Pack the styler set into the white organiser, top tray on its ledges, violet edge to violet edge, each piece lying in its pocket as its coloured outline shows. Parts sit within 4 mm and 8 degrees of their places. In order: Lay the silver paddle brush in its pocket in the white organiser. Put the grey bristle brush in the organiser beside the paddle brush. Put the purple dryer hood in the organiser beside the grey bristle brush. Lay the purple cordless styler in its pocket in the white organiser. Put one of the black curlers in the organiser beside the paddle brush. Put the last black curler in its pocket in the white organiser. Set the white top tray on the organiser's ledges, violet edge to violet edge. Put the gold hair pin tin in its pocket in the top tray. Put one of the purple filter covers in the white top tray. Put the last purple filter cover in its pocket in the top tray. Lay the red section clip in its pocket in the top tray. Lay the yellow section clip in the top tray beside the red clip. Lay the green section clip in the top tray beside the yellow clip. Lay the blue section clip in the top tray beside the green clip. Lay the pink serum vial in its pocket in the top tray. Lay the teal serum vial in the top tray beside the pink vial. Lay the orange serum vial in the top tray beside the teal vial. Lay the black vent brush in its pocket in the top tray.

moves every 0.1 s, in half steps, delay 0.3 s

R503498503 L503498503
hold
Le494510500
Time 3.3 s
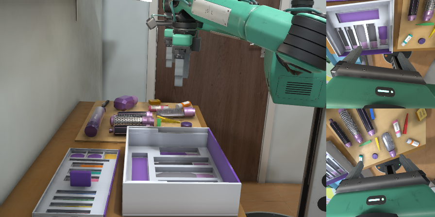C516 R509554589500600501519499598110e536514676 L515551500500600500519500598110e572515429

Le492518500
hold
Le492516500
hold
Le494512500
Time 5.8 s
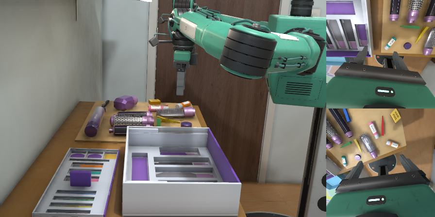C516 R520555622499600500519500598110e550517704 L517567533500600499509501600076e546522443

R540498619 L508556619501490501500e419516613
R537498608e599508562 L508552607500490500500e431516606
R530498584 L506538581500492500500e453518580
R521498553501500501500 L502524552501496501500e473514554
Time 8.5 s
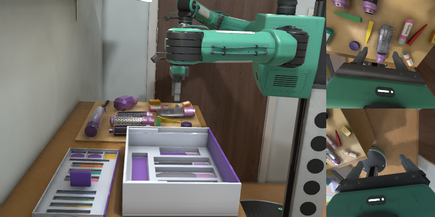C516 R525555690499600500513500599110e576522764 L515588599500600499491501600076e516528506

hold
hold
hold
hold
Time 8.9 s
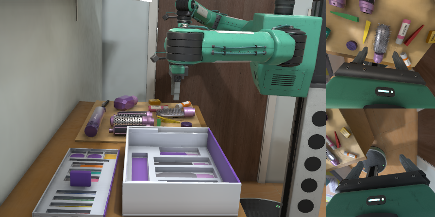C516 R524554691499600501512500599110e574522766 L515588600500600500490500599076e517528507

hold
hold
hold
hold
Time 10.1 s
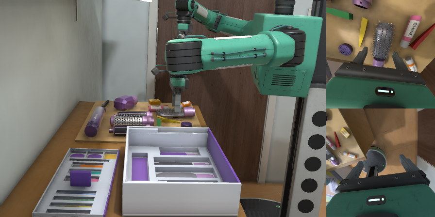C516 R524554692499600500512500599110e574522766 L517602600501600500491500600076e517535508

hold
hold
hold
L503498500500500500475
hold
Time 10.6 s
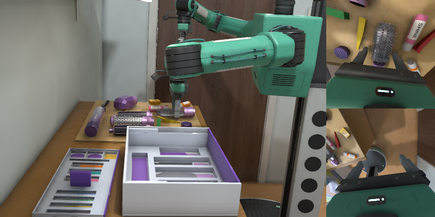C516 R524554692499600500512500599110e574522766 L517606600500600500491500600076e517538508

hold
hold
L501486499
L501462499e499472499
L502438477501500501490e511460480
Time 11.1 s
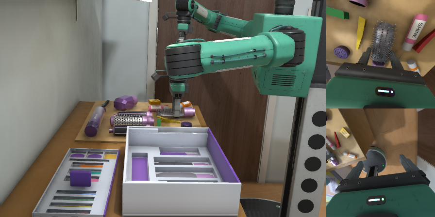C516 R524554692499600500512500599110e574522766 L517605600501600500491500600057e517538508

L503424442
L507430407500500500500
L506452381
L506470370
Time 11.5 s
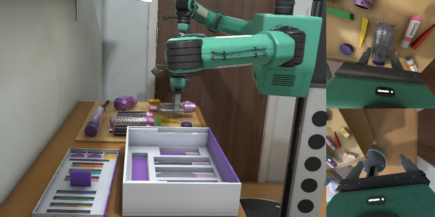C516 R524554692499600500512500599110e574522766 L517598598500600500491500600057e518533506

L507476365
L507478365e623492401
L509480367
L507480368
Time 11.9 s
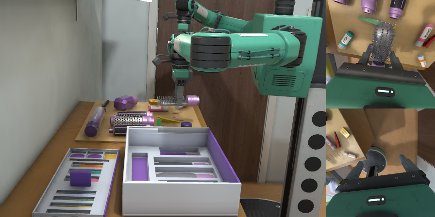C516 R524554692499600500512500599110e574522766 L518587574500600501491499600057e535528483

L507480365
L506482364497500500500
L506490364
L507496365
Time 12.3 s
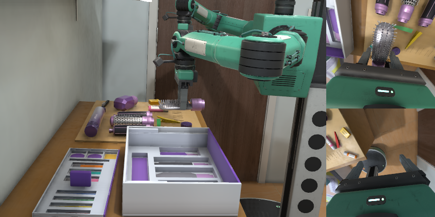C516 R524554692499600500512500599110e574522766 L519583549500600501491499600057e564528463

L507500363
L507502363
L507504365e575510500
L507506368e562510502
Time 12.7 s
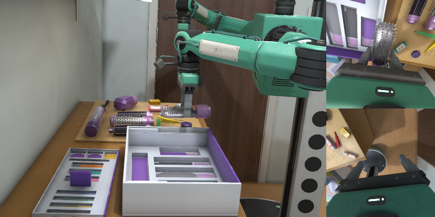C516 R524554691499600500512500599110e574522766 L521580516500600501491499600057e591530455

L506508373497500500500e548506502
L506506390e534504502
L506506422e518502501
L502502455e504504501
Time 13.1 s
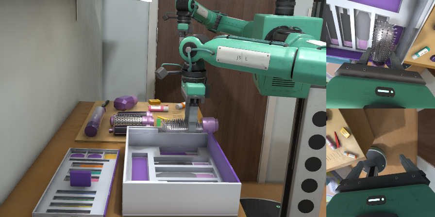C516 R524554691499600500512500599110e574522766 L522582487500600501491499600057e610532454

L501498482e500502500
hold
hold
hold
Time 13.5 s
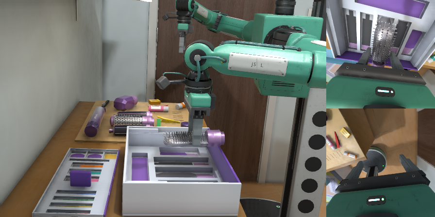C516 R524554691499600500512500599110e574522766 L523583469500600501491499600057e615533455

hold
hold
L500498506
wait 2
L503496503
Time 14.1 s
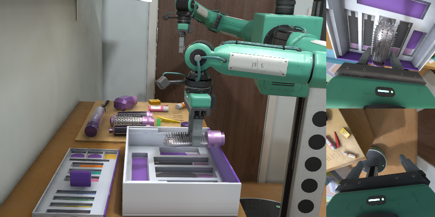C516 R524554691499600500512500599110e574522766 L523583468500600500491500600057e615533455

hold
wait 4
L489508506500502500500
L479522510
L482540507
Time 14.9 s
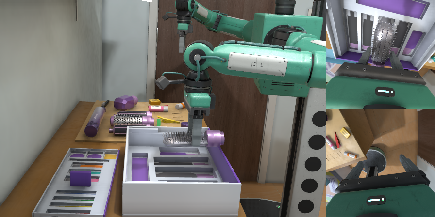C516 R524554691499600500512500599110e574522766 L523583469500600500491500600057e615533455

L494554503
L503548500
L504532501
L501514501
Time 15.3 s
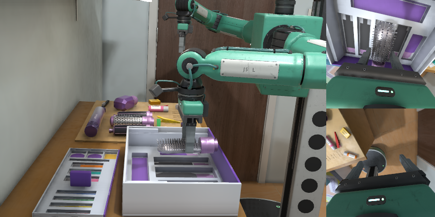C516 R524554691499600500512500599110e574522766 L519588470500600500492500600057e611532454

L501504501
hold
hold
hold
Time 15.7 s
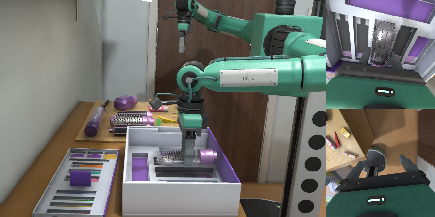C516 R524554691499600501512500599110e574522766 L519596470500600500492500600057e611532454

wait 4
L499510501499500510500
L496522501497502517500
L499526501499500513500
L501524501500500506500
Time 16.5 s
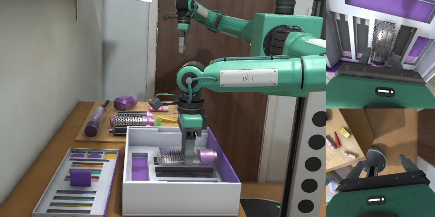C516 R524554691499600500512500599110e574522766 L519597470499600500492500600057e611532454

L506514503
L509504503
L508502500500500497500e497504500
L506504500500500494500e489508500
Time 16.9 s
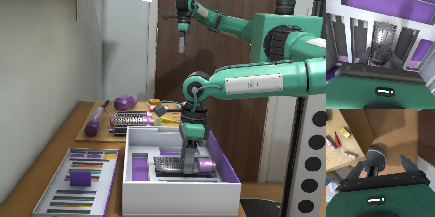C516 R524554691499600500512500599110e574522766 L518603470492600499492500600057e613531454

L500506500501500493500
L497504503500500494500
L500502503
hold
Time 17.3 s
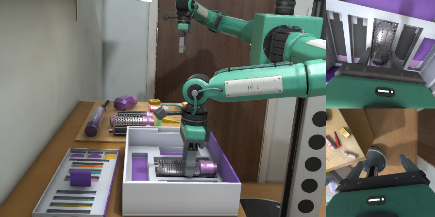C516 R524554691499600500512500599110e574522766 L519604470494600500492500600057e613532454

L503498500
hold
hold
hold
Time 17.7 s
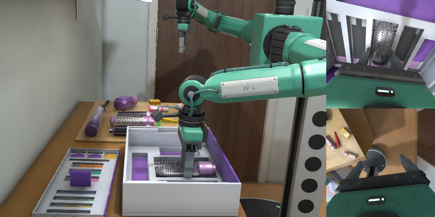C516 R524554691499600500512500599110e574522766 L519605470496600500492500600057e611532454

L501496501500500500510
L501496501500500500505
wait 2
L501494501
L504484501
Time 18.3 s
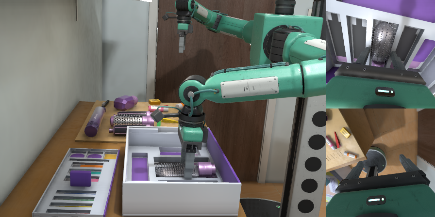C516 R524554691499600500512500599110e574522766 L519605470496600500492500600062e611532454

L503468503
L501454504
L489446526
L471444561
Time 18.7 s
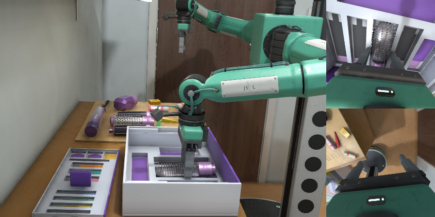C516 R524554691499600500512500599110e574522766 L519604470497600500492500600062e611532454

L455452593
L448462608500502497500
L447472616
L447478618
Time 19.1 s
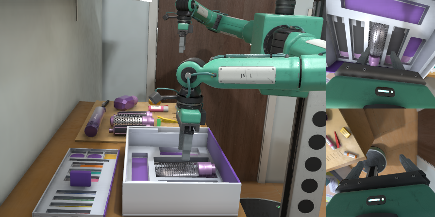C516 R524554691499600501512500599110e574522766 L516593476496600500492500600062e608532454

L448486617
L446492617e386490532
L446498617501502499500e382488542
L446500617e384488549
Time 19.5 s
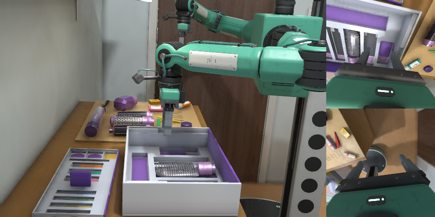C516 R524554691499600501512500599110e574522766 L504587501498600499493501600062e587530456

L447504618e388490556
L447508616500502500500
L448512611
L450516610
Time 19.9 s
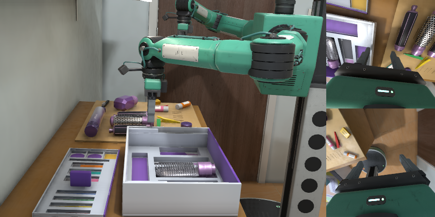C516 R524554691499600501512500599110e574522766 L492587526499600500494500600062e562528464

L458514593
L472508567
L487504537
L496500513
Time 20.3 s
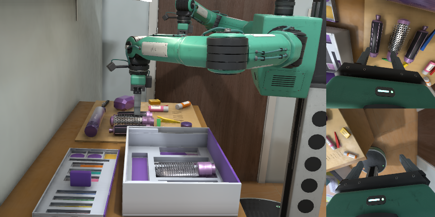C516 R524554692499600500512500599110e574522766 L480589551500600499495501600062e539528479

L500498500
L501498499501502499500
hold
L501498501500500500500
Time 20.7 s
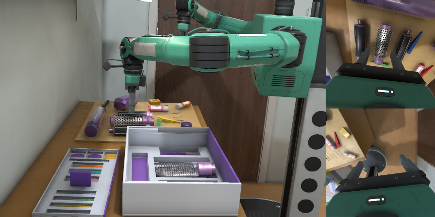C516 R524554692499600500512500599110e574522766 L476591561500600499495501600062e531528486

hold
hold
hold
hold
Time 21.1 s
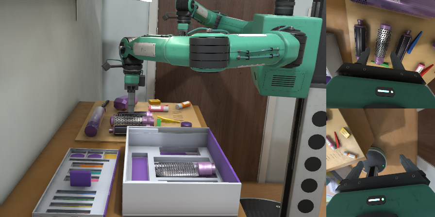C516 R524554692499600500512500599110e574522766 L476591561500600500496500600062e531529487

hold
L501498499
L503500497
L504500496
L503498497
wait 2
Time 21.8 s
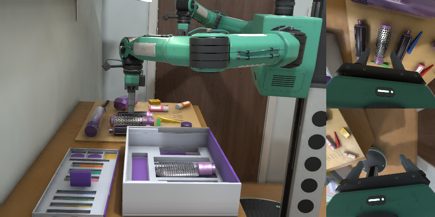C516 R524554692499600500512500599110e574522766 L476591561500600500496500600062e531529486

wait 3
L504516507500500500506
L506534511e492508509
L504546507e492510506
L503550500
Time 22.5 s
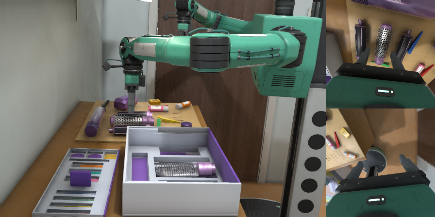C516 R524554692499600500512500599110e574522766 L476591560500600500496500600062e532529486

L503544500
L503530500
L503514500
hold
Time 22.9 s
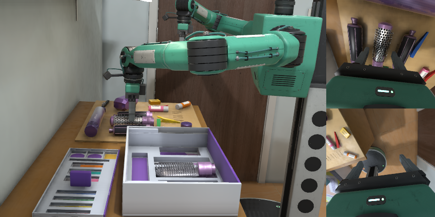C516 R524554692499600500512500599110e574522766 L476600562500600500495500600068e530531488

hold
hold
hold
L501498499501500501476
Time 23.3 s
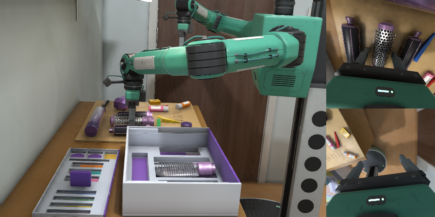C516 R524554692499600500512500599110e574522766 L476605562500600500495500600068e530533488

hold
hold
hold
L501498501500500500492
hold
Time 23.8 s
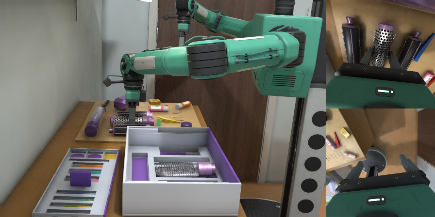C516 R524554692499600500512500599110e574522766 L476605562500600500495500600048e531533487

L500486500
L501466499
L508444489
L519428471
L533432443
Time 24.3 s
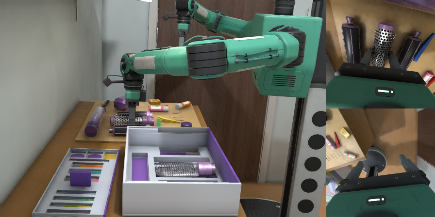C516 R524554692499600500512500599110e574522766 L476604562500600500495500600048e531533487

L549454414e570482436
L557470400499498499500e584490431
L560470394e594492435
L559472396
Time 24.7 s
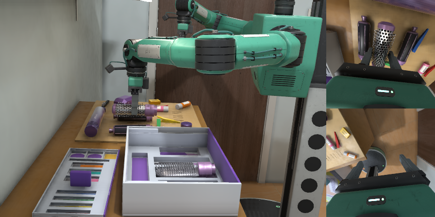C516 R524554692499600500512500599110e574522766 L480591555499600500496500600048e537529481

L559472396500498500500
L559478396
L562490393499498499500
L562506396
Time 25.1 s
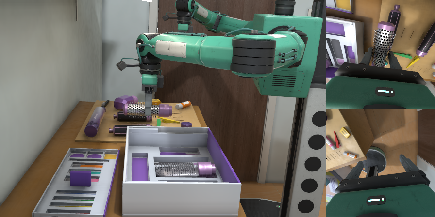C516 R524554691499600500512500599110e574522766 L493585533500600500495500600048e558527466

L557526400
L553542407500498500500
L548552416
L541548431
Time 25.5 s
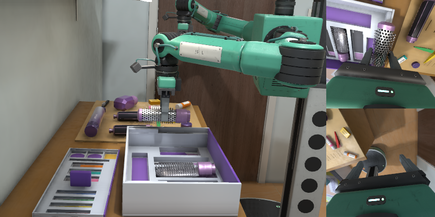C516 R524554691499600500512500599110e574522766 L505583509500600500494500600048e583530457

L529534453
L518518473
L508506491
hold
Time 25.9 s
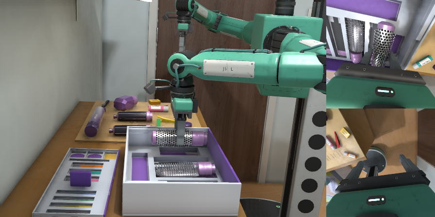C516 R524554691499600500512500599110e574522766 L516594491499600501493499600048e601532454

hold
hold
hold
hold
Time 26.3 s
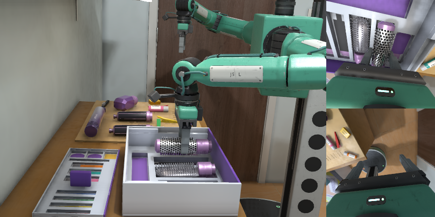C516 R524554691499600500512500599110e574522766 L518597487500600500493500600048e605532454

L500496503
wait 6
L501512501500498506500
L503526500499498510500
L503532500497498509500
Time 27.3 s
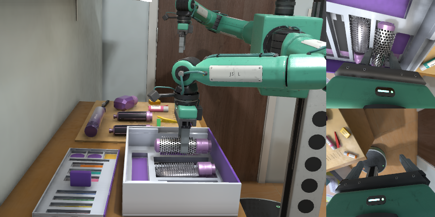C516 R524554691499600500512500599110e574522766 L517596488500600500493500600048e604532454

L503530500499500504500
L504516501
L509504503
L509502503501500496500
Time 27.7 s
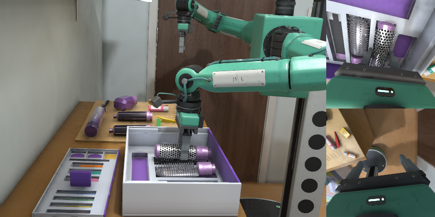C516 R524554691499600500512500599110e574522766 L517602487495600499491500600048e606531454

L504504501501500493500
L500504500501500493500
L500502500500500494500
L500500500
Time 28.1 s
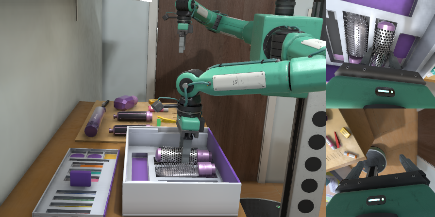C516 R524554691499600500512500599110e574522766 L518604488496600500491500600048e606531454

hold
hold
L501498501500500500510
L501498501500500500506
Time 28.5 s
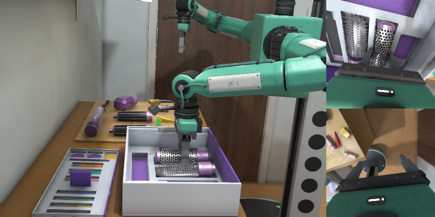C516 R524554691499600500512500599110e574522766 L518605487500600500491500600048e603531454

hold
hold
L503496500
L501488501
L501476501
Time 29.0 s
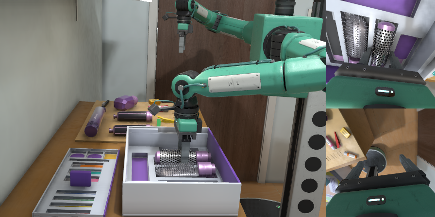C516 R524554691499600500512500599110e574522766 L518606487500600500491500600054e603531454

L501462501
L500450506500498500500
L492436528500494500500
L481430557501488501500
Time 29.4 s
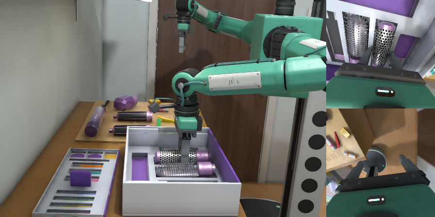C516 R524554691499600500512500599110e574522766 L518603487500600500491500600054e604531454

L469446590504482501500
L462468608504478501500
L458484618504476501500e396492516
Re501496499 L458492618504476501500e392486523
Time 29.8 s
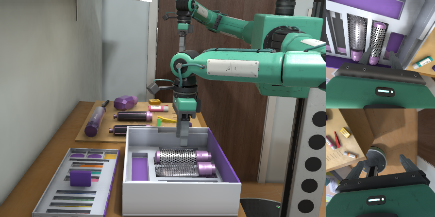C516 R524554691499600501512500599110e574522766 L516590494499600501487499599054e601531454

L460496620504476501500
L460498620506476503500
L460502620506476503500
L458502618506476503500
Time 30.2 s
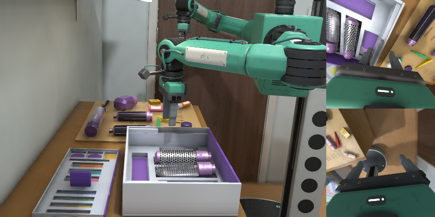C516 R524554691499600501512500599110e574522766 L507586518499600503470497595054e580529457

L458504618506476503500
L458504618506476503500e398494568
Re497504500 L458504618504474504500e402492578
L460504617504474504500e405496587
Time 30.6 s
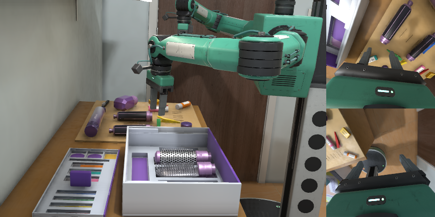C516 R524554691499600501512500599110e574522766 L497587544496600506453493588054e556528467

L458504615504476504500e414502589
L458504615504476504500e420500595
L458504615504476504500e427500599
L457502617504476504500
